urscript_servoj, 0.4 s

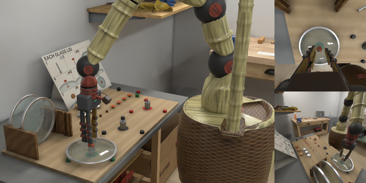R joints -28 20 25 102 0 32 37, 496 249 96, 0 0 -100, -16 -99 0, 35. Torso joints 253. Base. Camera -52 1391 772, 28 -89 -37, -95 -30 1
servoj([-0.4887, 0.3500, 0.4355, 1.7879, 0.0032, 0.5602, 0.6429])
rq_move(187)
set_torso([0.253])
set_base([0.000, 0.000, 0.0000])

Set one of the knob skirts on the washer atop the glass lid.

servoj([-0.3422, 0.3330, 0.4033, 1.7626, 0.0015, 0.6440, 0.3340])
rq_move(143)
set_base([0.000, 0.000, 0.0002])
